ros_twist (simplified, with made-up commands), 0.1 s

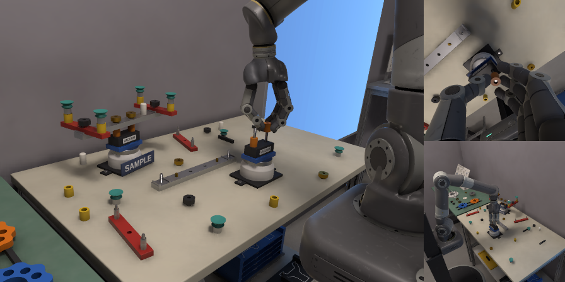R 451 -136 155, -9 -11 -99, -63 -77 14, 14, tips 0 -17 175, 30 13 176, 0 20 178, -30 12 176. Base. Camera -74 634 428, 64 -68 -34, -71 -70 6

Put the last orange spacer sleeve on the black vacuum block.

twist: {linear: {x: 0.002, y: -0.002, z: -0.064}, angular: {x: 0.00, y: 0.00, z: 0.00}}
gripper: {position: 0.000}
thumb: {thumb_x: 0.000, thumb_y: 0.000, thumb_z: 0.000}
index: {index_x: 0.000, index_y: 0.000, index_z: 0.000}
middle: {middle_x: 0.000, middle_y: 0.000, middle_z: 0.000}
ring: {ring_x: 0.000, ring_y: 0.000, ring_z: 0.000}
cmd_vel: {linear: {x: 0.000, y: 0.000}, angular: {z: 0.00}}
